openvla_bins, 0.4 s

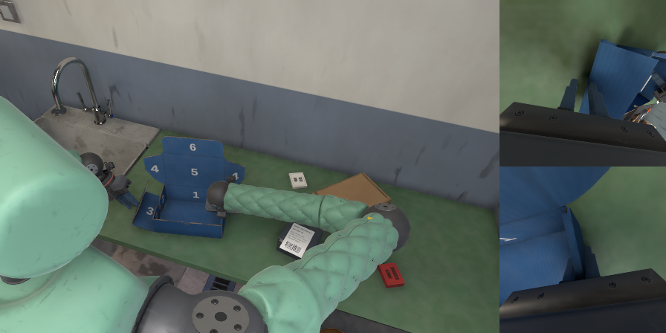R -90 165 1386, 0 36 93, 99 9 -4, 9. L -419 134 1363, 49 65 57, 87 -31 -39, 21. Base. Camera 1111, 4 -72 -70

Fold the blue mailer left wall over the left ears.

128 128 128 128 128 128 16 160 113 110 129 129 127 51 128 128 128
